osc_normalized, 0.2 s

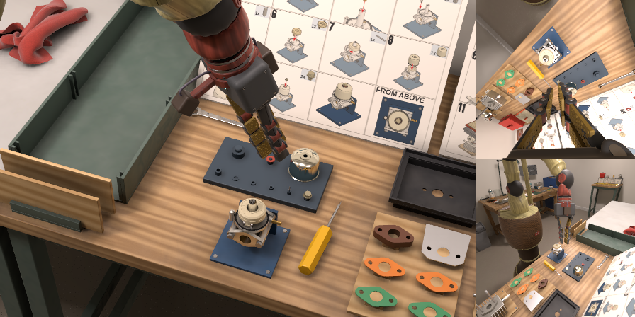R 605 -190 162, 18 -31 -93, 67 73 -11, 12. Base. Camera -183 -324 947, 68 16 -71, 25 -97 2

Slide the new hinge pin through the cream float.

[0.112, -0.029, -0.107, -0.125, -0.153, -0.336, 0.82, 0.000, 0.000, 0.000]
